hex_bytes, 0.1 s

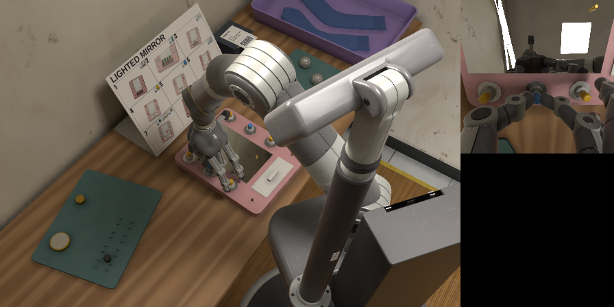R -67 1206 824, 4 100 -5, 76 -6 -65, 6, tips 0 -16 175, 30 94 177, 0 13 177, -30 94 176. Base. Camera 1270, 0 81 58, 100 0 0

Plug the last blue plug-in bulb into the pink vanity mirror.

7FB7FC834800800800FFF800800800800800800800800800800800800800800800
